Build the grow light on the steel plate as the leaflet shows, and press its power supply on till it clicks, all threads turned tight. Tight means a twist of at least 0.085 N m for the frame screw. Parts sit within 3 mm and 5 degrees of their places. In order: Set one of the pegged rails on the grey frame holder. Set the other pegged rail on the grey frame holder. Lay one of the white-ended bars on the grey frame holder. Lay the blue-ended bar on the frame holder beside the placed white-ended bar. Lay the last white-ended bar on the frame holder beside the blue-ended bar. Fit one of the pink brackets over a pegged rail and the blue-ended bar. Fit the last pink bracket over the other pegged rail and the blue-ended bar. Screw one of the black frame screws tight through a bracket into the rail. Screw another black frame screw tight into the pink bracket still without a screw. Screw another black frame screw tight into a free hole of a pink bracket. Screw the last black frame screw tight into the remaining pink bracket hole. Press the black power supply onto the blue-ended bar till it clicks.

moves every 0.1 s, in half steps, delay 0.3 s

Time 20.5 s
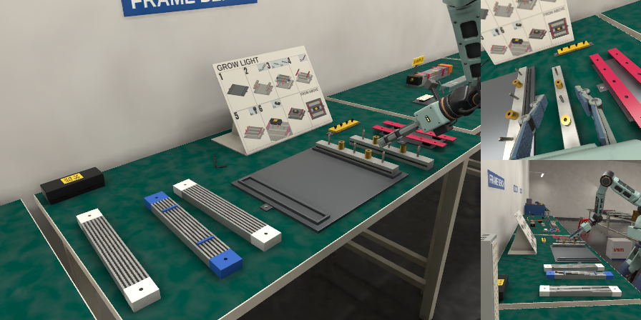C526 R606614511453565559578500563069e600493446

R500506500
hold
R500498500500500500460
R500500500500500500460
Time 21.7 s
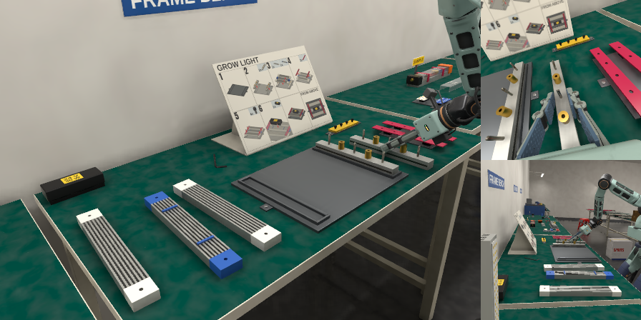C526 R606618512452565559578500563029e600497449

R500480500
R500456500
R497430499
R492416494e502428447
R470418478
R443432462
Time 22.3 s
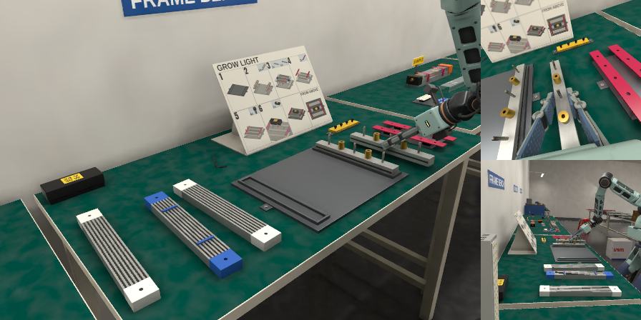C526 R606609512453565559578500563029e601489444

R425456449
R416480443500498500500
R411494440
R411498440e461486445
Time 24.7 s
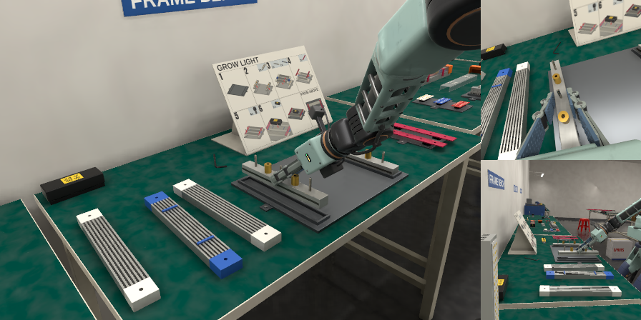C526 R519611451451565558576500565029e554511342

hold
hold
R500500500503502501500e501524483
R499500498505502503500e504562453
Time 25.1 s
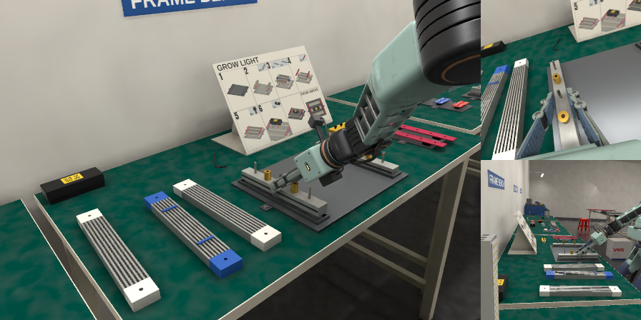C526 R520612451451565558576500565029e553513342

R497502497508500504500e505572450
R497508499e503552472
R500510500e501530485
R503506497e501514491
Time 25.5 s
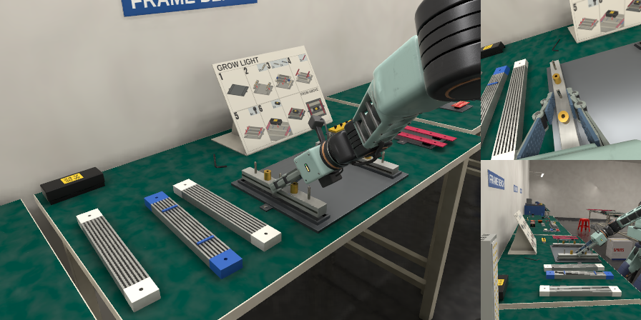C526 R519612451450563560576499565029e554522335

R503504497499500498500e501510497
R502506499497500497500e499506498
R503508501e498508501
R501508502497502499500e499516498
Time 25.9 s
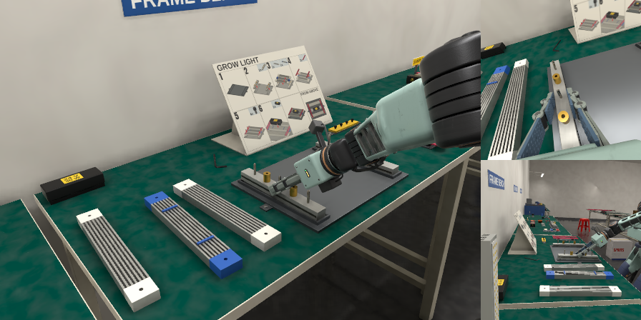C526 R519614451450562560576499565029e554527333

R501506502
hold
hold
R501506502499500498521
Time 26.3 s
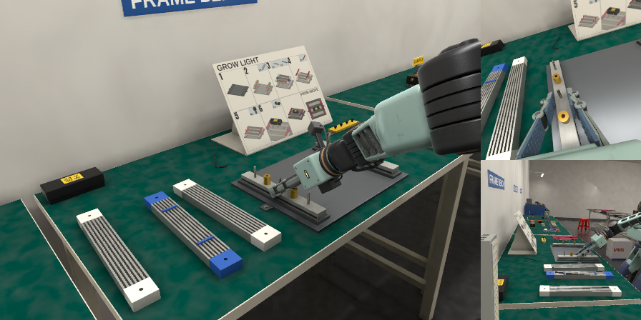C526 R519615451451564559576499564029e554529332

hold
hold
hold
R499500498
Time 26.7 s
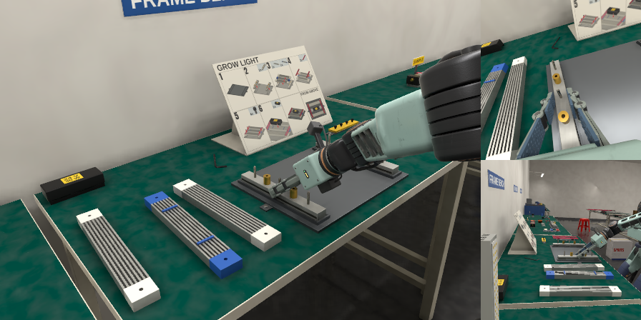C526 R519616451451564559576499565036e554529333

hold
R500496500
R500478500
R500456500
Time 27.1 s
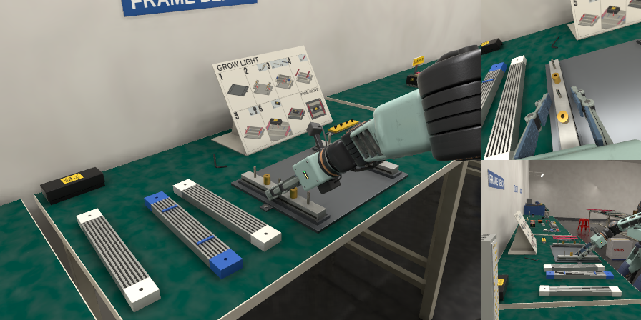C526 R519616451451564559576499564051e554529333

R499434496500498500500
R498426494502496499500
R498452494e516444505
Re508458510
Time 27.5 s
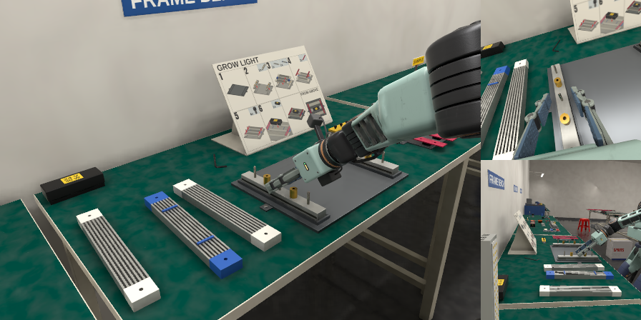C526 R519604451451564559576499565051e555519333

R497498497502498499536e504468513
R486488464512476484500
R471476423523450467500
R462478403531436459500
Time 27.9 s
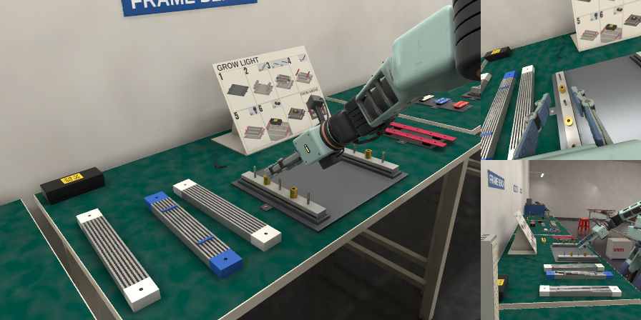C526 R519600450450564559575497566051e558509335

R459486400533428453500
R456494403537424452500
R456498403540422454500
R457500407542420453500
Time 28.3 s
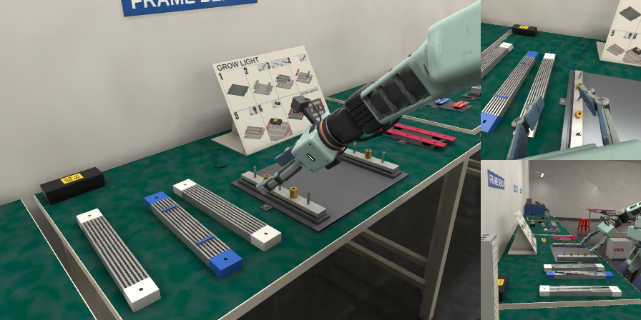C526 R512596431446568549534464587086e568507321

R458500415542420455500
R457502419545420456500e529494478
R456504422547420455500e525448505
R456502428547420457500e517434520
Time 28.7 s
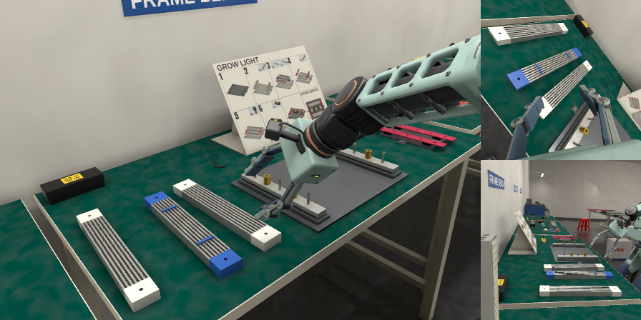C526 R501596408445574538458436564086e577512310

R456500434550418459500e511454515
R457498438550418461500e508470512
R457500445550420461500e504484507
R457500451552420460500e499500503
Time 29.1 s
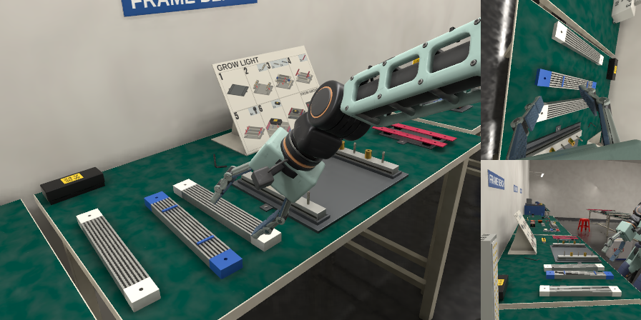C526 R491596393448578535417445498087e581501312

R454500456554420459500
R456502462554422459500e491524492
R455502466554422459500e489516499
R456500474556422459500e485520501
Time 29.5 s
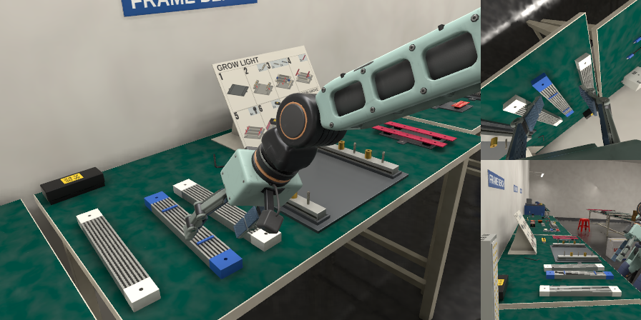C526 R483596383450579536423479440087e581502312

R456500481556424459500e485526499
R455500485554426459500e483530499
R455500490555426457500
R454498496557426456500
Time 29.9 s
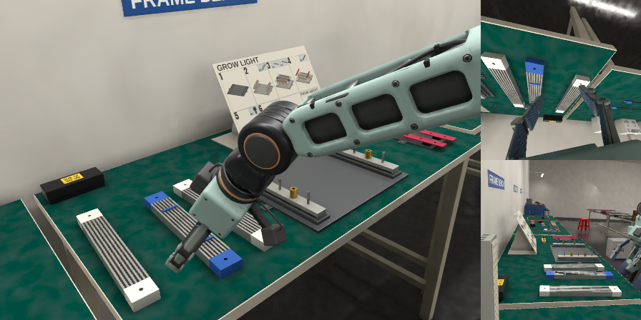C526 R473596376452577542472532409086e578507311

R454500502557428456500
R454500508557432454500
R454500513556432452500e468530519
R452500522557432450500
